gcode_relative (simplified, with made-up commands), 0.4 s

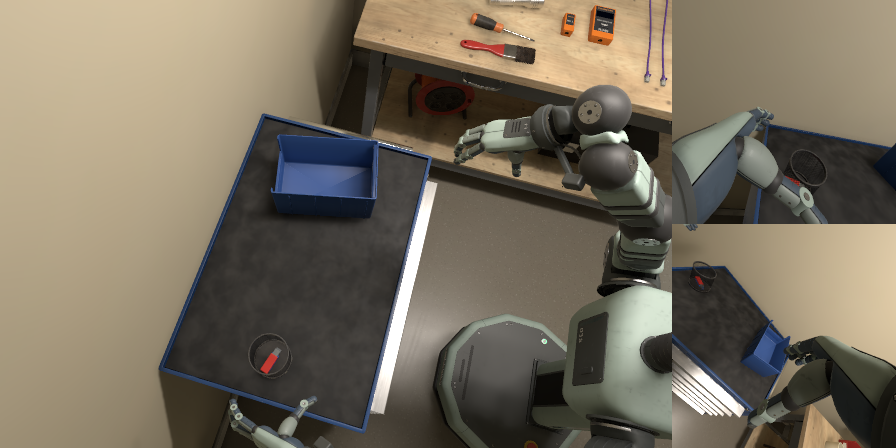R 476 -178 373, 0 0 -100, 100 0 0, 81, tips 13 -10 103, 18 89 104, 3 90 105, -11 90 102. L 725 271 180, 26 -86 -44, -95 -32 6, 81, tips 13 31 89, 18 -110 89, 3 -111 91, -11 -111 88. Camera 625 271 1087, 9 -36 -93, -96 -28 2

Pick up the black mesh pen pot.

T1 G91 G1 X0.0 Y0.4 Z0.1
T2 G91 G1 X22.1 Y-11.8 Z-44.0 A-14.0 B-1.4 C4.2 S80.6
